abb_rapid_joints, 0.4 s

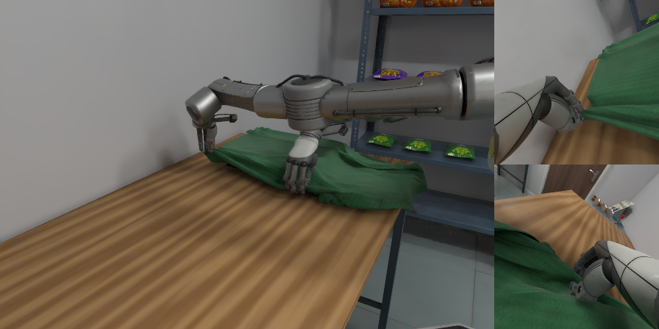R joints 61 22 -63 99 72 -60 -11, 560 138 17, 0 3 -100, -2 100 3, 15, tips 17 39 131, 24 68 134, 7 72 134, -11 71 132. L joints 76 31 -64 39 110 -45 -41, 892 157 78, 15 -17 -97, -64 73 -22, 0, tips 18 -46 133, 25 -62 135, 6 -62 135, -11 -57 131. Torso joints 659. Base. Camera 119 1051 475, 53 -76 -36, -82 -57 0
T_ROB_R: MoveAbsJ [61.3,21.9,-63.5,98.5,71.9,-59.6,-11.4], vmax, fine, tool0;
T_ROB_R: g_MoveTo 15.3;
T_ROB_R: Set_thumb [16.8,38.6,131.3];
T_ROB_R: Set_index [24.0,67.7,134.1];
T_ROB_R: Set_middle [6.5,72.4,134.4];
T_ROB_R: Set_ring [-11.2,71.0,131.6];
T_ROB_L: MoveAbsJ [76.4,31.3,-63.7,39.5,109.7,-44.6,-40.6], vmax, fine, tool0;
T_ROB_L: g_MoveTo 0.0;
T_ROB_L: Set_thumb [17.9,-45.6,132.5];
T_ROB_L: Set_index [24.6,-61.7,135.1];
T_ROB_L: Set_middle [6.0,-62.0,135.3];
T_ROB_L: Set_ring [-11.1,-56.7,131.5];
Set_torso [659.1];
Set_base [0.0,0.0,0.0];

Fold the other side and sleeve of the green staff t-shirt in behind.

T_ROB_R: MoveAbsJ [61.1,22.5,-63.3,99.0,72.2,-59.7,-11.7], vmax, fine, tool0;
T_ROB_R: g_MoveTo 0.0;
T_ROB_R: Set_thumb [16.9,49.1,129.2];
T_ROB_R: Set_index [23.8,59.9,133.2];
T_ROB_R: Set_middle [6.5,65.0,133.8];
T_ROB_R: Set_ring [-11.2,65.8,131.7];
T_ROB_L: g_MoveTo 0.5;
T_ROB_L: Set_thumb [18.9,-58.5,127.5];
T_ROB_L: Set_index [23.1,-51.7,131.1];
T_ROB_L: Set_middle [5.8,-55.6,132.5];
T_ROB_L: Set_ring [-11.2,-56.6,131.5];
Set_base [0.3,0.0,0.0];
